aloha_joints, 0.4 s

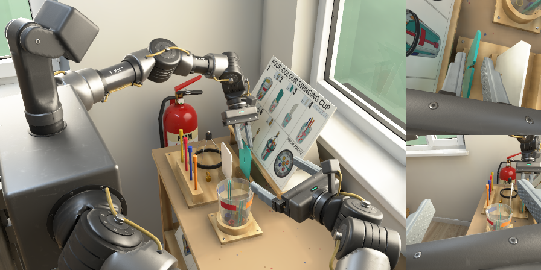R joints 56 51 -43 110 -43 42 -120, 474 -138 367, -14 99 -7, 98 15 14, 110. L joints 93 26 -127 42 -52 62 -157, 659 302 139, -9 -57 -82, -99 14 0, 22. Torso joints 828. Base. Camera 0 -780 947, 36 77 -52, 90 -43 -2
[1.627, 0.455, -2.216, 0.730, -0.907, 1.075, -2.733, 0.20, 0.978, 0.890, -0.751, 1.912, -0.751, 0.741, -2.092, 1.00, 0.828, 0.000, 0.000, 0.000]

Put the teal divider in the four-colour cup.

[1.602, 0.452, -2.201, 0.726, -0.889, 1.056, -2.726, 0.20, 0.978, 0.890, -0.752, 1.911, -0.751, 0.741, -2.092, 1.00, 0.828, 0.000, 0.000, 0.000]
